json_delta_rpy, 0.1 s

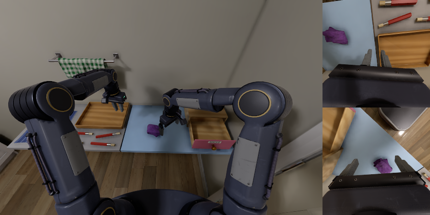R 465 -33 905, 1 1 -100, -67 74 0, 110. L 556 267 951, 0 -1 -100, 18 98 -1, 26. Base. Camera 54 3 1483, 70 2 -71, 3 -100 0

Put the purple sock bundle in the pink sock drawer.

{"right": {"position": {"x": 11.9, "y": 18.8, "z": -6.8}, "rotation": {"roll": 0.1, "pitch": 0.1, "yaw": 3.4}}}
